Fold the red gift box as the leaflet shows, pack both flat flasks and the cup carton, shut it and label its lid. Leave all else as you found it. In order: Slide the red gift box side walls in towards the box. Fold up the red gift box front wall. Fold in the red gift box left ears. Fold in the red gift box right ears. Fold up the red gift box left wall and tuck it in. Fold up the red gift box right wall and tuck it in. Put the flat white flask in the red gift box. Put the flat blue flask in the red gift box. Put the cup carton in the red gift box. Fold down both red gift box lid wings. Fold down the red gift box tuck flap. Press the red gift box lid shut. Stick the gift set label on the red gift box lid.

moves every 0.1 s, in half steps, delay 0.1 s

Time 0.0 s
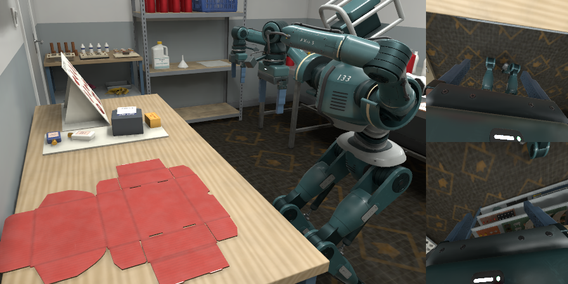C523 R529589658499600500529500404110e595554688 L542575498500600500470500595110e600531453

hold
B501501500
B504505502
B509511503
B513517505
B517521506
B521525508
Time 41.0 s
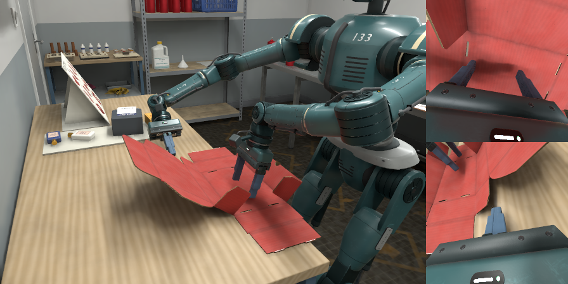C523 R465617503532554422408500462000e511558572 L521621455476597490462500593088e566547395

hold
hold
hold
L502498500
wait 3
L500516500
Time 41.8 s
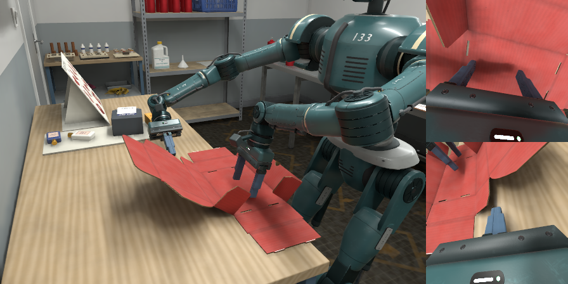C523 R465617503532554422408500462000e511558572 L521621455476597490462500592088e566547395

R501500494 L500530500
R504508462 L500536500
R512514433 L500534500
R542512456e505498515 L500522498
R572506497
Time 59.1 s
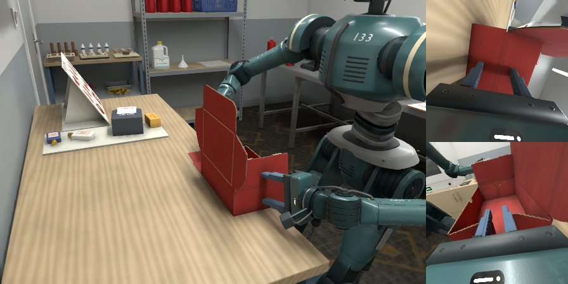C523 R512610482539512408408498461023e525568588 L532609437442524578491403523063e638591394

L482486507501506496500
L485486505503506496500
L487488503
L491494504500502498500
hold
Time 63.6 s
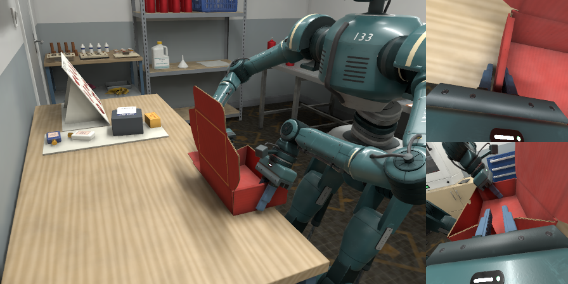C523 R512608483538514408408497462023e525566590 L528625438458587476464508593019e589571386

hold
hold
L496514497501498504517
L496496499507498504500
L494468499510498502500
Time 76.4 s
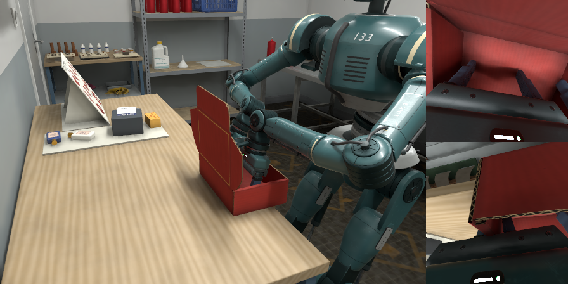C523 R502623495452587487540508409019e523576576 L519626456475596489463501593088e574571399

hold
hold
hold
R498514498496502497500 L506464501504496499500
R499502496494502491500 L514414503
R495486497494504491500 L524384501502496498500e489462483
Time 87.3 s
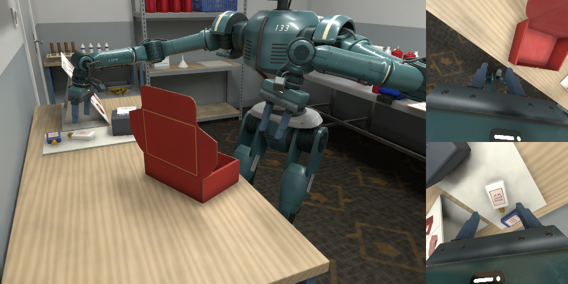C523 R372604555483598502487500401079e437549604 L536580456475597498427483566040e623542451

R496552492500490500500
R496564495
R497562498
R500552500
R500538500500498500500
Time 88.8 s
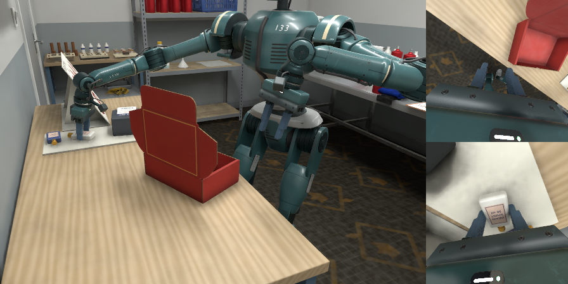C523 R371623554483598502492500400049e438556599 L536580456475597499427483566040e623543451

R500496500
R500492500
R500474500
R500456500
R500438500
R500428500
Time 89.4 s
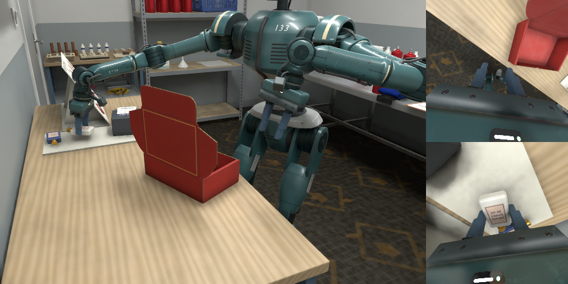C523 R371616554483598502493500400049e438554601 L536580456475597499427483566040e623543451

R498418499
R500416500
R500446500
R500482500
hold
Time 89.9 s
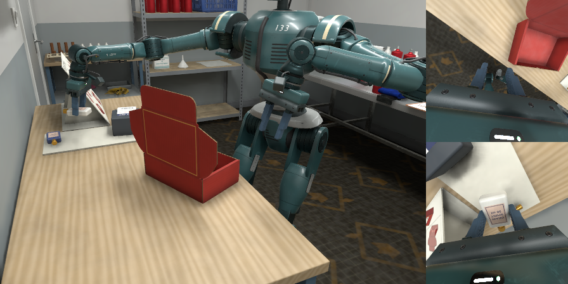C523 R371598554483598502493500400049e436547603 L536580456475597498427483566040e623542451

hold
hold
hold
R547486490499506502500
R595474478497510500500
R623474471498512499500
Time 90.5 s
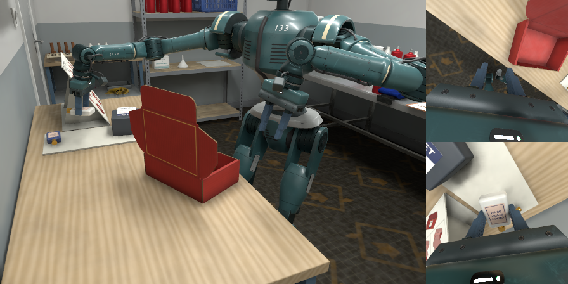C523 R378596552482598502490500401049e436547606 L536581456475597499427483566040e623543451

R633482464500516497500
R638490457501518498500
R640492451501520498500
R639492445501520498500
R635494440501520498500
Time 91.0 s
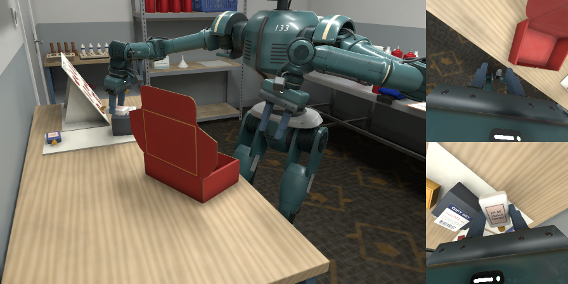C523 R414592541483598504474499403049e437548612 L536580456475597499427483566040e623543451

R631496432498520499500e495500432
R628496427498520499500e492470420
R625498423500520500500e496462403
R621500420500522500500e507464389
R617502412500522500500e520464378
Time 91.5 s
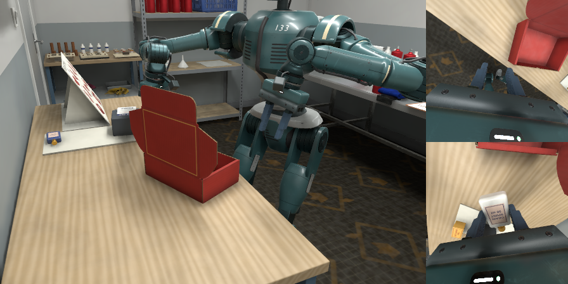C523 R449592522484598507456500410049e436546593 L536580456475597498427483566040e623543451

R610502407500520500500e535472374
R606506399498520499500e553488370
R603508392498520499500e568506376
R596512392498518499500e581510383
R586518399497516500500
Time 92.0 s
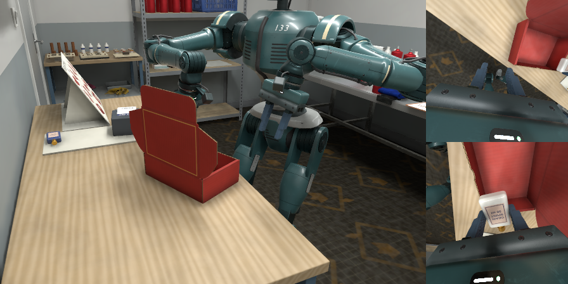C523 R478593495487598511440501420049e448541558 L536580456475597498427483566040e623542451

R566528417497512500500
R545540439
R522534464
R507516488499500502500
R498504499
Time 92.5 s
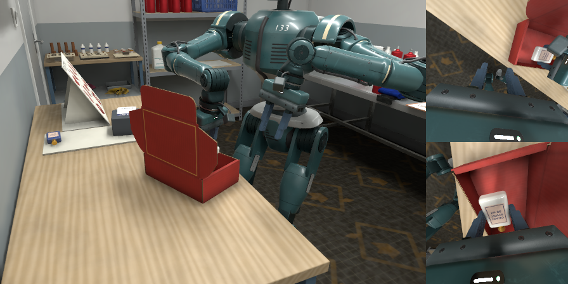C523 R492601478487598512434500425049e466544539 L536581456475597498427483566040e623542451

hold
hold
hold
R501542496
R501582491
R503588492
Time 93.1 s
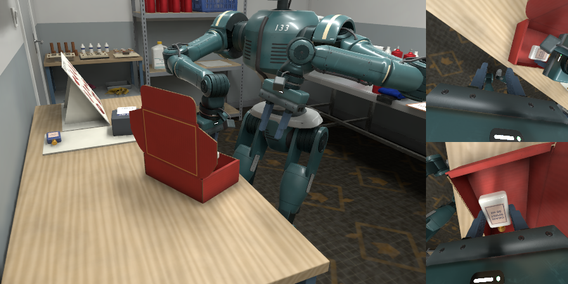C523 R492608477487598512434500425049e467546539 L536580456475597498427483566040e623542451

R502570494
R501552498
R500536500
R500520500
R500506500500500500511
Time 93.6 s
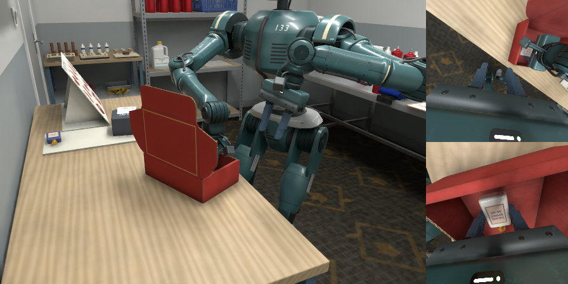C523 R492624476487598512434500425049e472555538 L536581456475597498427483566040e623542451

R500500500
hold
hold
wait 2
R500464500
R500426500500500500540
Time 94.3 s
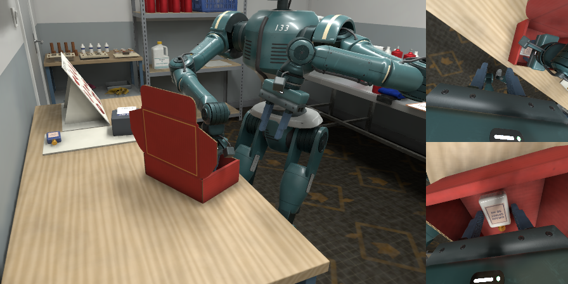C523 R492623477487598512434500425060e472555538 L536581456475597499427483566040e623542451

R499396502500500500540
R494388508500504497540
R469406539496514495540
R440434572491526491500e408484579
R419464594485540487500e394510618
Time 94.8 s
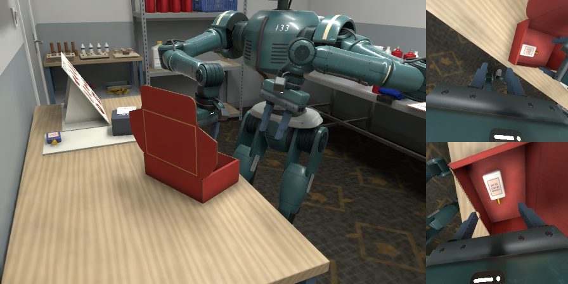C523 R488597482490599509429499430092e463543542 L536581456475597499427482566040e623542451

R406484602482550484500
R400492600481554486500
R396494595478554489500
R391496589477554491500
R385498582476556492500
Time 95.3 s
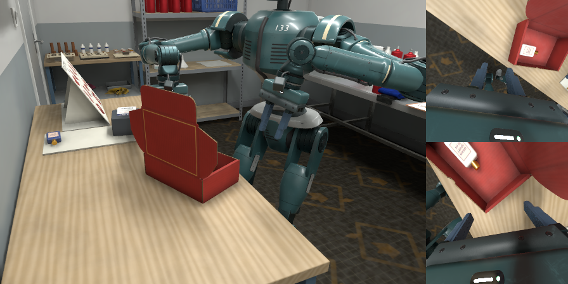C523 R461592508502600491405499470110e439546580 L536580456475597499427482566040e623543451

R380498576474556496500
R375500572474554498500
R369500568476554502500
R364500561475556507500
R361502555474554508500
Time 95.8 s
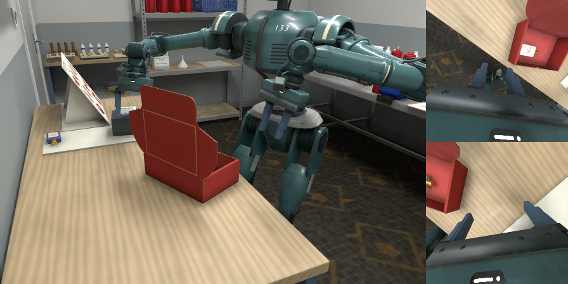C523 R426592528492594468403500523110e438545618 L536580456475597499427482566040e623543451

R357506549476554510500
R355506543478554513500
R352508536481554516500e502498507
R346508531481552519500
R345508526483550520500
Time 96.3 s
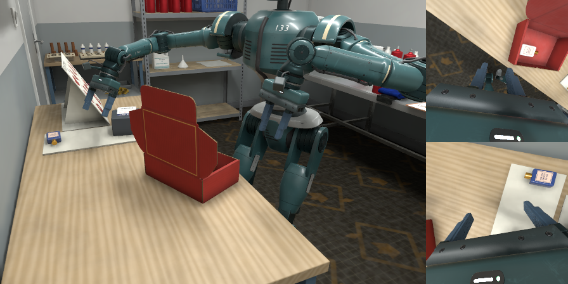C523 R386593540462583460427500568110e441543630 L536580456475597498427483566040e623543451

R351512520486548519500
R359518513489544519500
R384540507492530514500
R412556502497514508500
R453542500
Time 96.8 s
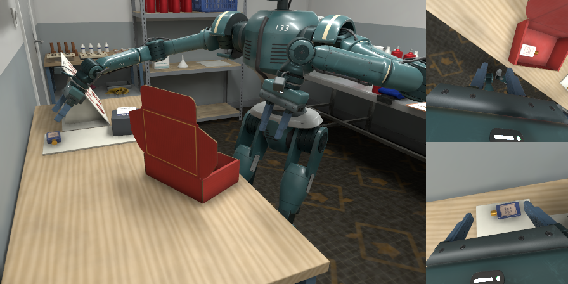C523 R350600545438572469456501590110e438549615 L536581456475597498427483566040e623543451

R485516497
hold
hold
hold
hold
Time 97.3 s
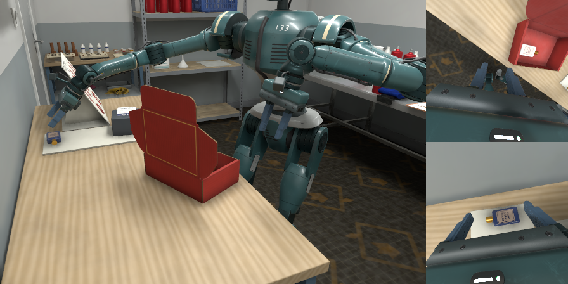C523 R346603545438572470456500590110e438552609 L536580456475597498427483566040e623543451

R502500497
hold
hold
hold
R496528502500504500500
R491554506500506500500
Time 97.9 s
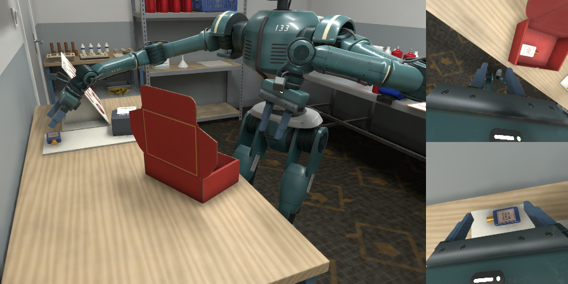C523 R346603545438572470456500590110e438552609 L536580456475597499427483566040e623543451

R492566504
R498562503
R502552501
R500538500
R500520500
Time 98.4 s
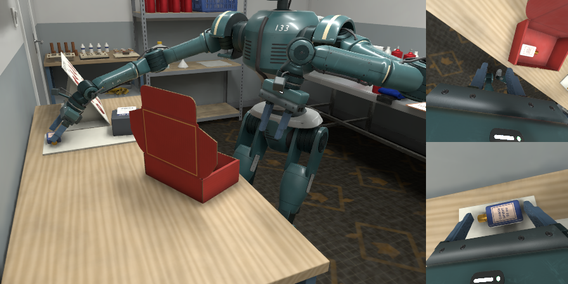C523 R345619546437572471459500591110e439558602 L536580456475597498427483566040e623543451

R500506500
hold
R500500500500500500477
hold
hold
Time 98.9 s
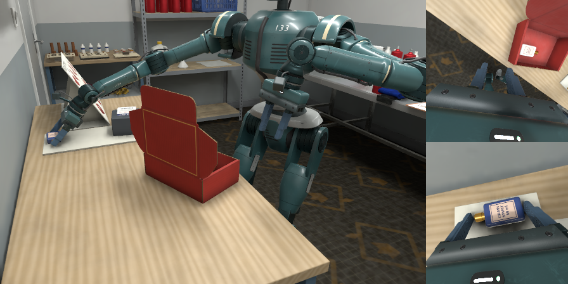C523 R345622546437572471459500591105e440560601 L536581456475597499427483566040e623543451

hold
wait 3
R500496500
R500490500
R500474500
R500458500
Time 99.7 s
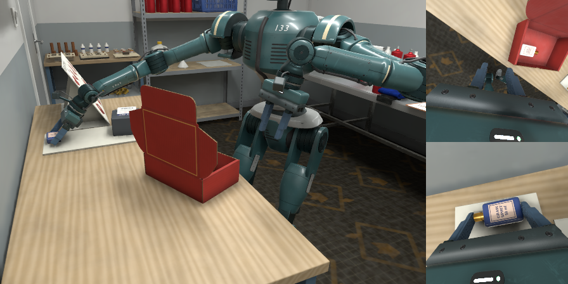C523 R345621546437572471459500591098e440559601 L536581456475597499427483566040e623543451

R500438500
R500426500
R500416500
R498416499
R498446499
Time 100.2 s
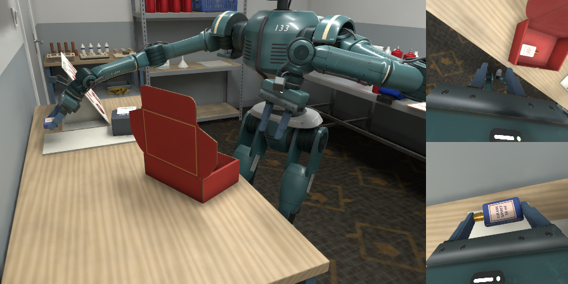C523 R345604546437572471459500591098e438552608 L536581456475597499427483566040e623543451

R500482500
hold
hold
hold
hold
R547494497
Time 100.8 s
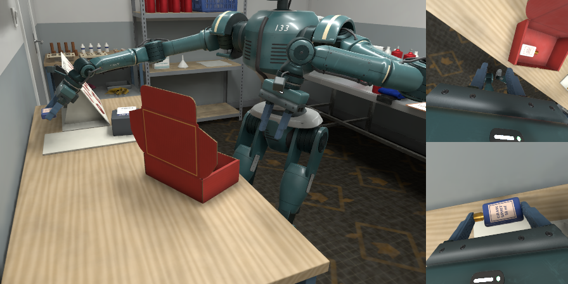C523 R345597546437572471459500591098e437550609 L536580456475597499427483566040e623543451

R594488494501496498500e511482577
R618484495501494498500e512476578
R631488490501492496500
R639492483501490496500
R640492478501490496500
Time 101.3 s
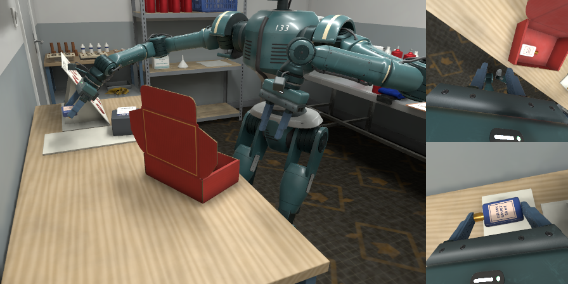C523 R369594544439573469455500589098e440546625 L536581456475597499427483566040e623543451

R637492472501490496500
R638492464501488496500
R636494456502488497500
R634494449502488497500e489514467
R630496441502488497500e485520447
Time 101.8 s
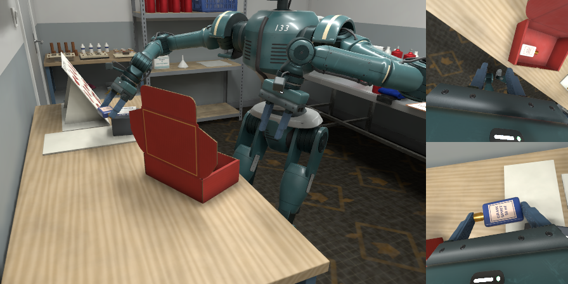C523 R406592536444575464446500584098e442546630 L536580456475597499427483566040e623543451

R626498433502488497500
R623500426504488495500
R618500420502488497500
R612500411502486497500e500534378
R604502405502486497500e510526371
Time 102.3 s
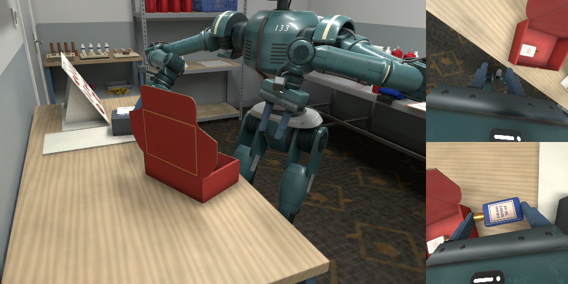C523 R440592518451578461437500578098e438555608 L536580456475597498427483566040e623543451

R599506399502488497500
R592508394502488497500
R584508388502488497500
R578508383501488498500
R566520390500490497500
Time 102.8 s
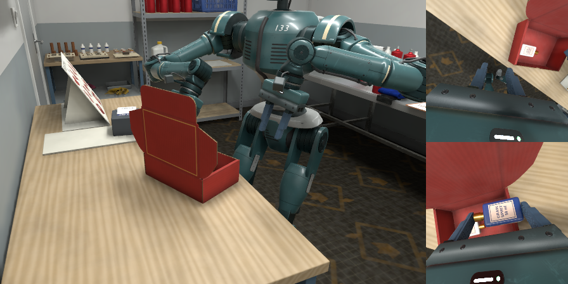C523 R466594489458580458429500570098e446561572 L536580456475597498427483566040e623543451

R552538405498492499500
R532560436
R511580471
R501588496e509522504
R498582503e502508504
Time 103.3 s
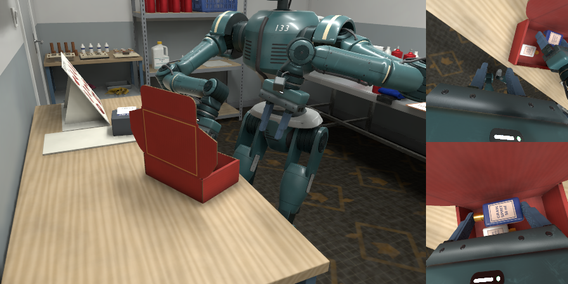C523 R478607468461581456425500566098e459566555 L536581456475597498427483566040e623543451

R496564502e503506502
R499546502
R499528502
hold
R500504500501500498510
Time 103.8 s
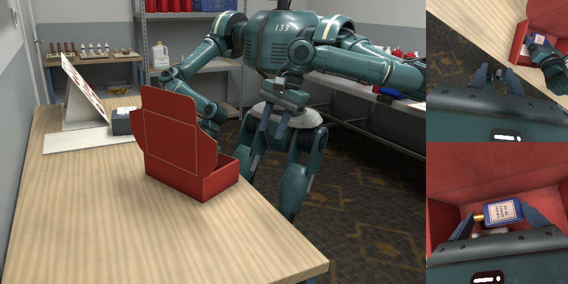C523 R478622468461580456425500566098e461569556 L536581456475597498427483566040e623542451

R500504500501500498500
hold
hold
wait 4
R499498502
R498498503
